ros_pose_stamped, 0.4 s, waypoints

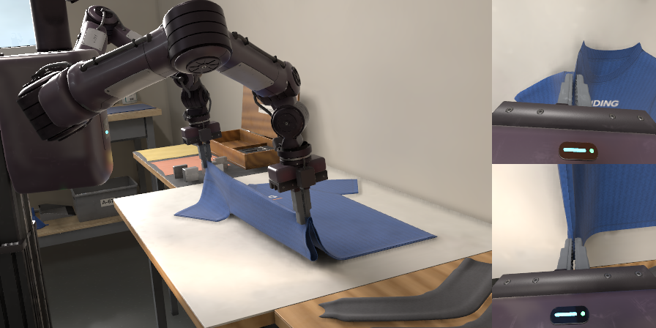R 522 -161 927, 8 2 -100, 97 22 8, 3. L 386 448 927, 8 2 -100, 97 23 8, 5. Base. Camera 238 -1248 1307, 15 96 -22, 98 -17 -8
right_pose: {position: {x: 0.5221, y: -0.1609, z: 0.9270}, orientation: {x: 0.622, y: 0.782, z: 0.033, w: 0.025}}
right_gripper: {position: 0.0031}
left_pose: {position: {x: 0.3859, y: 0.4480, z: 0.9272}, orientation: {x: 0.622, y: 0.782, z: 0.032, w: 0.026}}
left_gripper: {position: 0.0047}
base: {forward: 0.0000, left: 0.0000, turn_left: 0.000}

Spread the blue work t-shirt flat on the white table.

right_pose: {position: {x: 0.5462, y: -0.1554, z: 0.9659}, orientation: {x: 0.621, y: 0.781, z: 0.056, w: 0.043}}
right_gripper: {position: 0.0001}
left_pose: {position: {x: 0.4100, y: 0.4537, z: 0.9667}, orientation: {x: 0.621, y: 0.781, z: 0.053, w: 0.040}}
left_gripper: {position: 0.0066}
base: {forward: 0.0001, left: -0.0001, turn_left: 0.000}
